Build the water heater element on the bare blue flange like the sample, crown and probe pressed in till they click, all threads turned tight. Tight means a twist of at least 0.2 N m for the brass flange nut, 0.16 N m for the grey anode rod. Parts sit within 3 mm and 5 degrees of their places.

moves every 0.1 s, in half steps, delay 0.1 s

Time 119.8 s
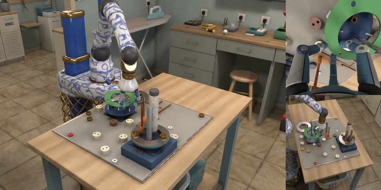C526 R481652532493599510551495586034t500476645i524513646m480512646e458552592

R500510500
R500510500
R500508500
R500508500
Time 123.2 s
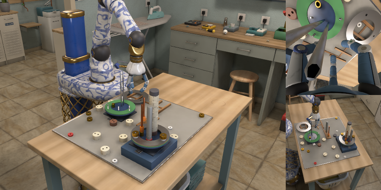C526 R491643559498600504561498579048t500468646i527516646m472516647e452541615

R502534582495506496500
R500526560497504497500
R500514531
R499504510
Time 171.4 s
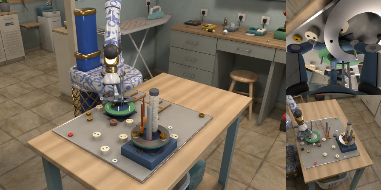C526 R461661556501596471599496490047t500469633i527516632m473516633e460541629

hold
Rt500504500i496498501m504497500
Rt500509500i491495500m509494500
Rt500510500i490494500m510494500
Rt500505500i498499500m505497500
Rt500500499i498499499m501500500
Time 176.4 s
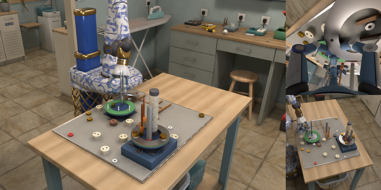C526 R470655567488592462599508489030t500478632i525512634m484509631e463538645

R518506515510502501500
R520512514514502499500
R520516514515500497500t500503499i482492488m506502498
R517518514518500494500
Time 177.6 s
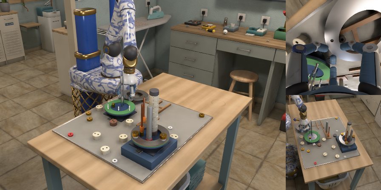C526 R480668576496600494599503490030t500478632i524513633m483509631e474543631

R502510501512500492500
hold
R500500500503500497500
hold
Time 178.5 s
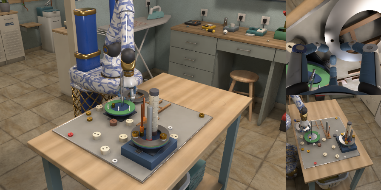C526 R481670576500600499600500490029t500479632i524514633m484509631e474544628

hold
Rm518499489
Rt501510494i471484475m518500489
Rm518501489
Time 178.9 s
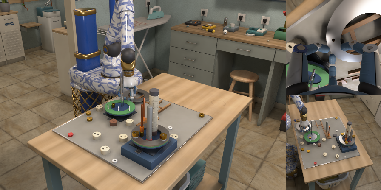C526 R481670576500600499600500490026t500481631i524514633m485505631e474544628

R500494500
R500492500
R500488500t501509495i472483474m518502490
R500484500
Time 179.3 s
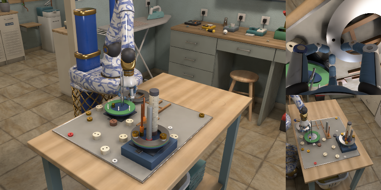C526 R481669576500600499600500490026t500481630i524514633m485505631e474544629

R500482500
R500484500t501508495i472483473m518503490
R499488502
R499488502t501508496m518504491
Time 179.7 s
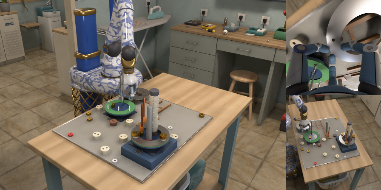C526 R481666576500600499600500490026t500481630i524514633m485505631e472543631

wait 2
Rm518505491
hold
R502496501
R500486500
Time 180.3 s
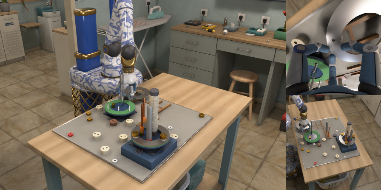C526 R481665576500600499600500490026t500481631i524514633m485505631e472543631

R500474500
R498460499503502500500t501507497i472483472
R497448497
R495436493
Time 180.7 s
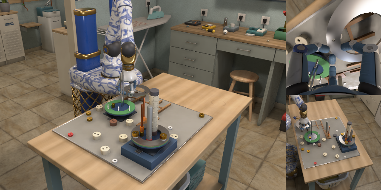C526 R481660576500600499599500490026t500481631i524514633m485506631e469541634

R495428491503502497500
R495424488503504497500
R493424486
R492424485503504500500
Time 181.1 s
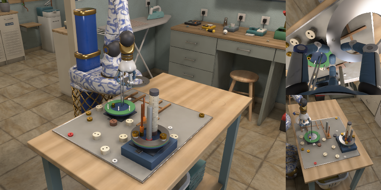C526 R479643574501600500599499488026t500481631i524514633m485506631e461538642

R490424484
R490426481503504497500t501507497i472482471m518506492
R488426480503504497500
R486428476503504500500
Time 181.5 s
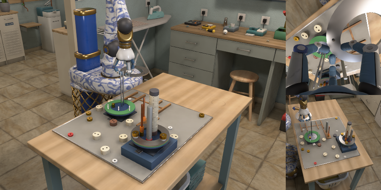C526 R477627570501600500599499485026t500481631i525514633m485506631e458538644

R485434472503504500500
R484446466
R481456463503502497500
R478474455
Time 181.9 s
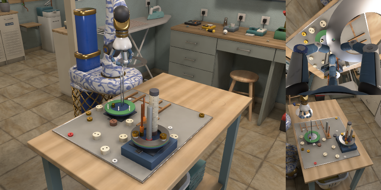C526 R474614563501600501598499483026t500481631i525514633m485506631e460538641

R475486445
R472494437
R467498433503500497500
R467500433
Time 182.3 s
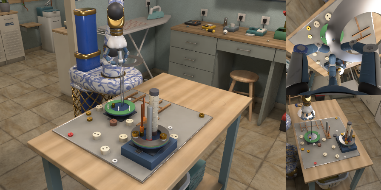C526 R468612551502600502598499482026t500481631i525514633m485506631e466542628

R469500435503500497500
R472500440
R474502447501502498500
R479500459501502498500
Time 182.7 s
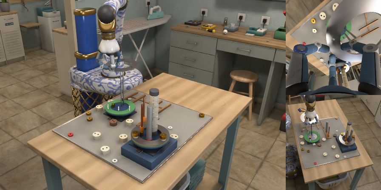C526 R461612537503600504598498482026t500481631i525514633m485506631e468549614

R486498470
R492498485
hold
hold
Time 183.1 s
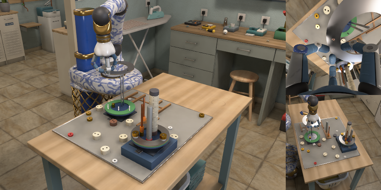C526 R459613531503600504598497482026t500481631i525514633m485506631e467552610

R500496500
hold
hold
R500508503
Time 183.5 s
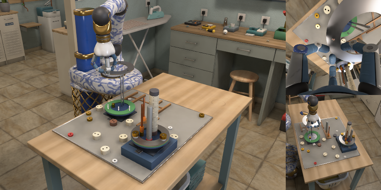C526 R459612531503600504598497482026t500481631i525514633m485506631e467552610

R500522500
R500536500e510504498
R500546500
R500558500
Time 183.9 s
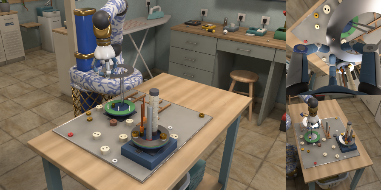C526 R459618531503600504598497482026t500481631i525514633m485506631e468552609

R500568500
R500572500501502498500
R502572501
R502570504
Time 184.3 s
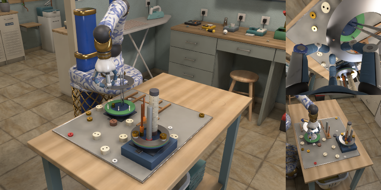C526 R459633531503600504598497481026t500481631i525514633m485506631e470554607

R503566505
R503556505
R503546503
R502534504
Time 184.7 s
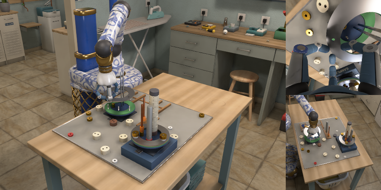C526 R459649532503600504598497481026t500481631i525514633m485506631e472557604

R502526504
R503512503
hold
hold
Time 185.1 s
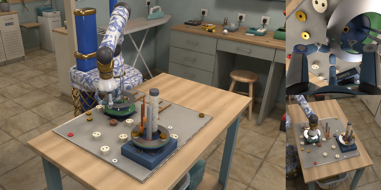C526 R460654532503600504598497481026t500481631i525514633m485506631e472558603

R499496502
Re507502501
hold
R502500501
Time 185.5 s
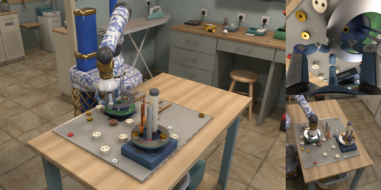C526 R460654532503600503598497481026t500481631i525514633m485506631e473558603

R499504502500500500500
R499506502
R500506503
R502508501
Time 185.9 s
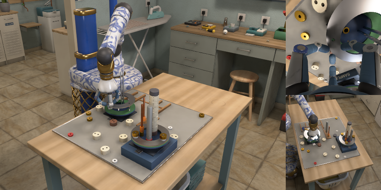C526 R460656533503600503598498481026t500481631i525514633m485506631e473558603

R500508500
R500508500
R499508502
R499506502
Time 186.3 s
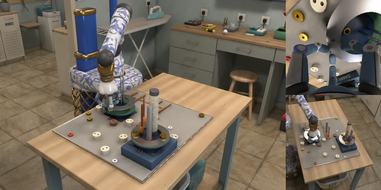C526 R460658532503600503598498481026t500481631i525514633m485506631e474559602

R500506500
R500508500
R500508500
R500508500
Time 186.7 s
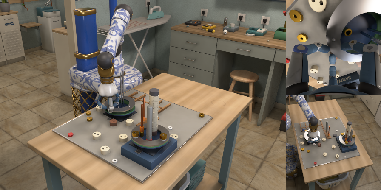C526 R460660532503600503598498481026t500481631i525514633m485506631e474560601

R500508500
R499508502
R499508502
R500506500
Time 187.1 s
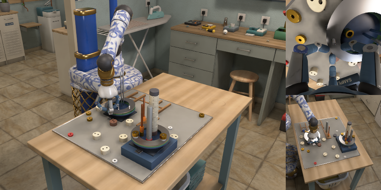C526 R460663533503600503598498481026t500481631i525514633m485506631e474561600

R500496500t501507497i472481471m517506491
hold
Rt501507496
Rt501507496
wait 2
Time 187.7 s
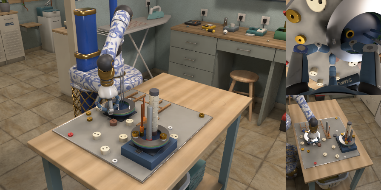C526 R460663532503600503598498480026t500481631i525514633m485505631e474561600

R500498500503500497500t501506497i476484478m514504493
R500500500t500502499i489493493m505500498
R500500500503500497500t500499500i500500501m499500500
R502500501507500495500i501500500m499501500
R500500503509500492500t500498500i501501500m498502500
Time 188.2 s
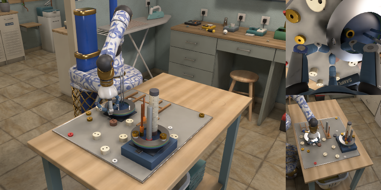C526 R460663532504600504598497480027t500480631i526514634m485505631e473562599

R502502504511500491500t500497500i502501500m498502500
R505504504511500491500t500494500i504503500m494504500
R505502504509500492500t500491501i505504503m488509501
R502496504t500491501i502502501
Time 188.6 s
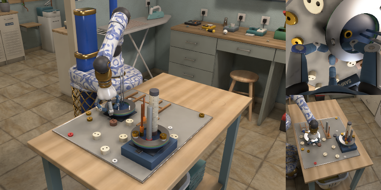C526 R461663533511599512598492480036t500476631i529516634m481508630e470564596

R500490503t500492502i499500499m491508502
R500482500t500497501i497498497m497503501
R498476496m500501501
R495470493499500502500t500501500
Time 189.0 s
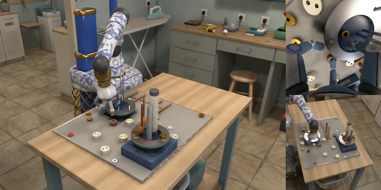C526 R461660534512598513598491480049t500467633i528516633m471516632e470563597

R491468492497500503500
R491470492497500503500m501500500
R492476491496500502500
R495486493
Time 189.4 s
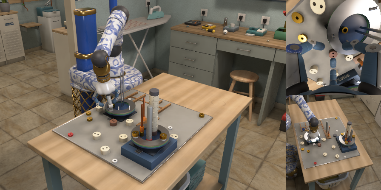C526 R459654532510599511598492480047t500468633i528516633m472516633e469561599

hold
hold
hold
R497494534t500498502i503502503m497502504
